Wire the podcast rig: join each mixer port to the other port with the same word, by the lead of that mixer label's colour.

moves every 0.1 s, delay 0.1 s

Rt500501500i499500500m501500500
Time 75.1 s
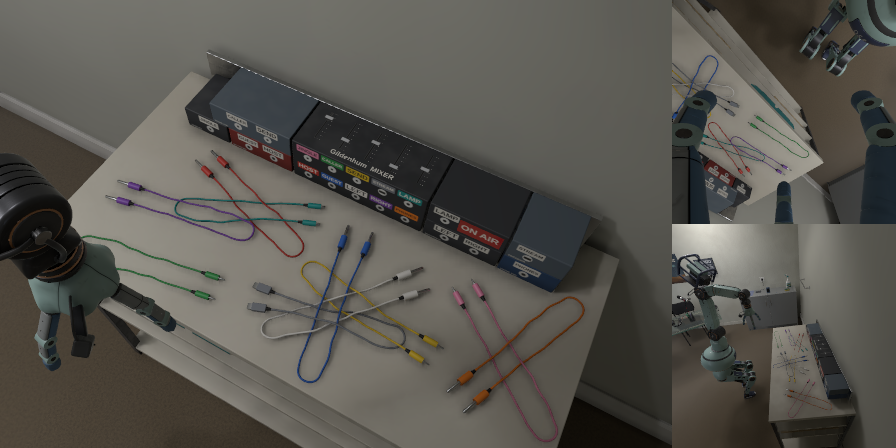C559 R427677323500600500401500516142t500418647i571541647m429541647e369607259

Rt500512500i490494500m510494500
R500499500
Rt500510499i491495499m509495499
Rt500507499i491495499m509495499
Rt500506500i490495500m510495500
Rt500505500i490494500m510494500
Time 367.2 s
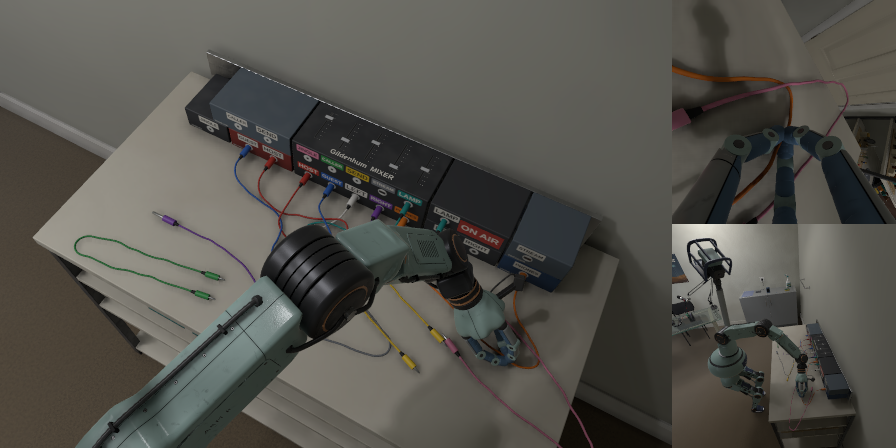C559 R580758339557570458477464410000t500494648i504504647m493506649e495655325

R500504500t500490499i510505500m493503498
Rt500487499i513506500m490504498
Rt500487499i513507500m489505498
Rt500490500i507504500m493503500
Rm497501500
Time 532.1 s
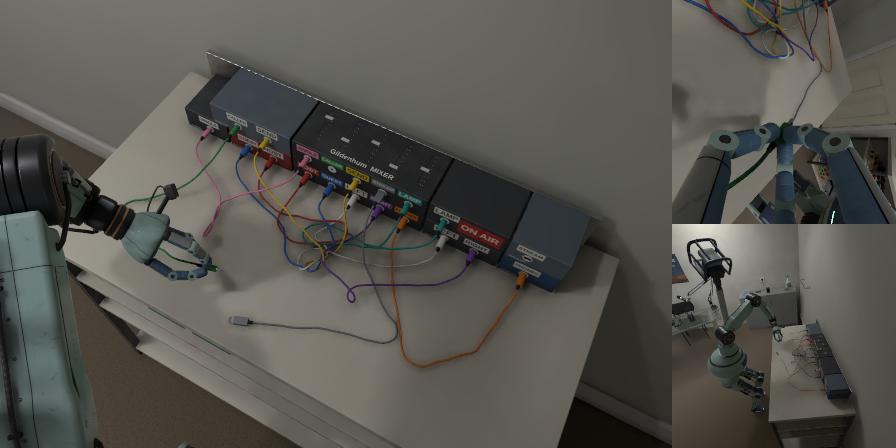C559 R442740375581557484511459410007t500486646i507504644m490507647e412633342

R525489515500482500500
R526489515500482500500
R526490515500482500500i499499500m503494498
R526490515500481500500m502495498
R526492515500481500500
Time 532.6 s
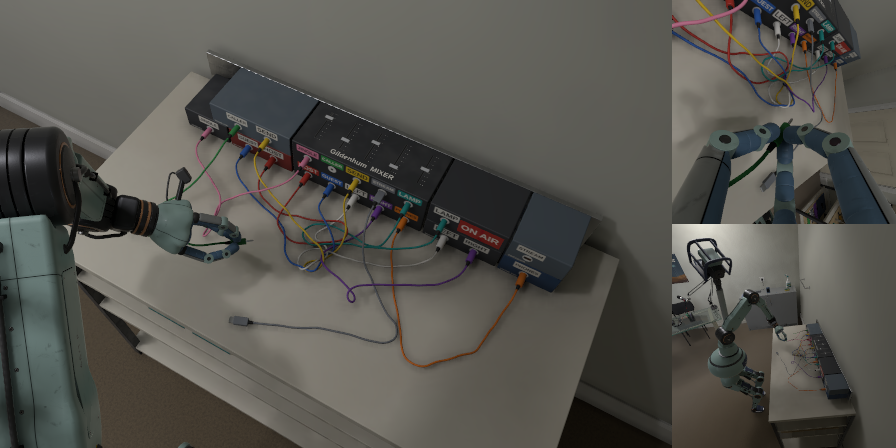C559 R456734384582557512541458419006t500486646i507504644m490507647e421624337

R525494515501482500500t500505498m503494497
R525498515501482500500m503495498
R524501515500482500500i499500499m504494497
R524503514500481500500t501506498i498499499m505494497
R524503515500481500500t501506497i498499498m506493496
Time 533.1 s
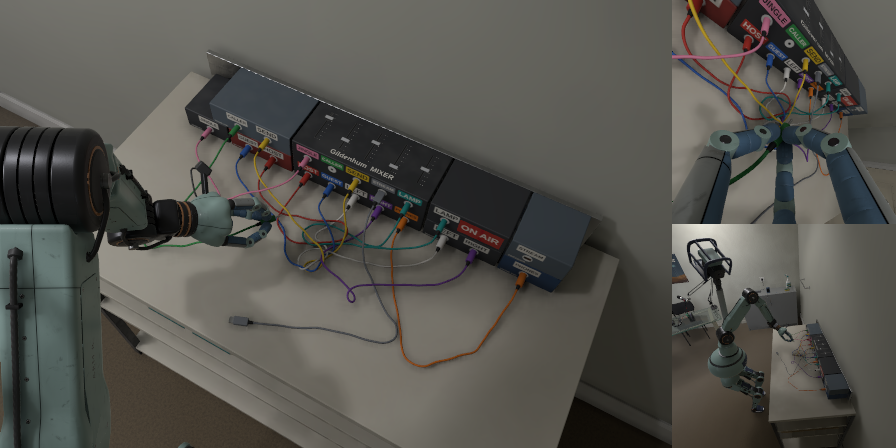C559 R469731394573557539566458437006t500487646i506503644m489507647e431618333

R524503515500481501500t501507497i497498498m507492495
R524504515500482501500t501507496i497498498m508492494
R523506515500483500500m508491495
R522508517500485500500
R519511520501488500500m507492496
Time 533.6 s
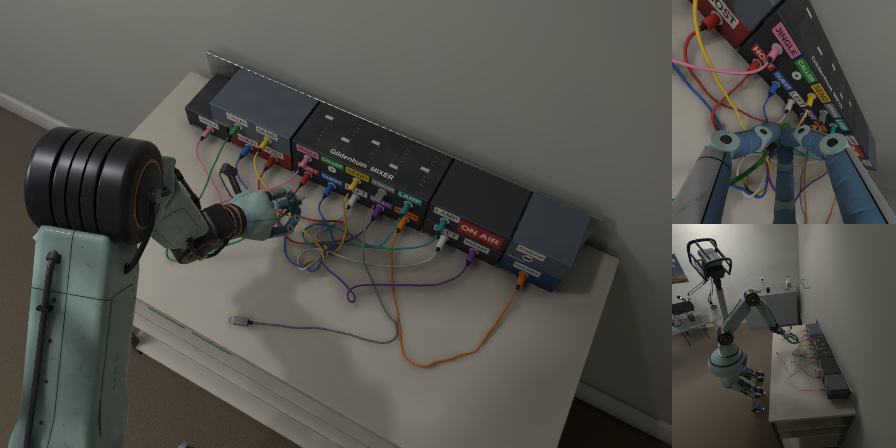C559 R481734403556557560583458463003t500487646i503502642m490507646e445618332

R517514522501490500500
R516516522500492500500
R516516522500492500500
R514517521500493501500
R513517519501495500500
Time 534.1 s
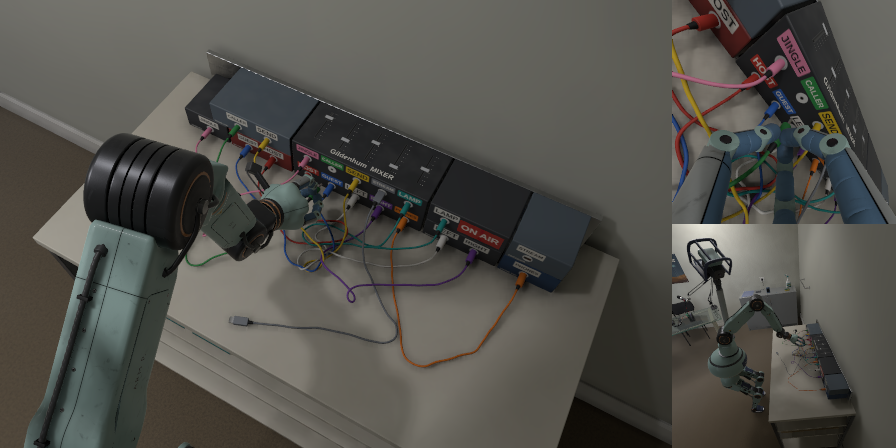C559 R490741415544557569588458478003t500487645i503502642m490507647e454627336

R509517514501496500500
R506516510t501507497i499499500m507491495
R504511506t501506498i500500501m505492496
R502507503t501505498i502501501m503493497
R500503501
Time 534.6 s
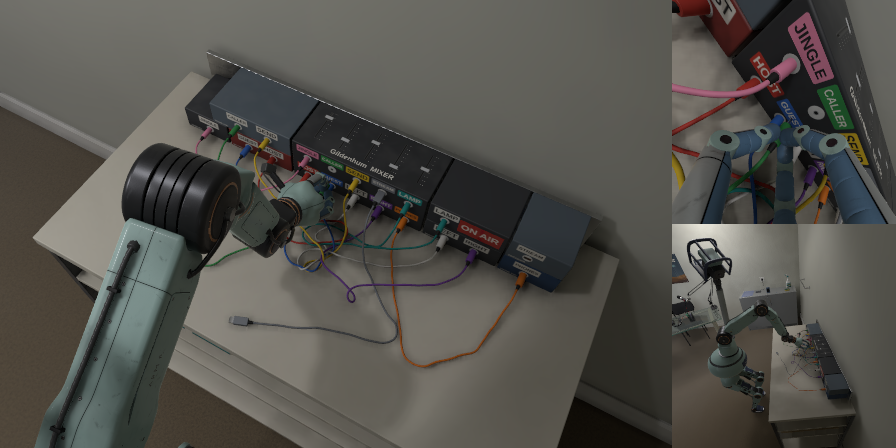C559 R495750422540557572590459483003t500487646i503502643m490507647e459637341

Rt501504498i502502501m502494498
Rt500503499i502502502m502495498
Ri502501501
hold
R500502500500499500500
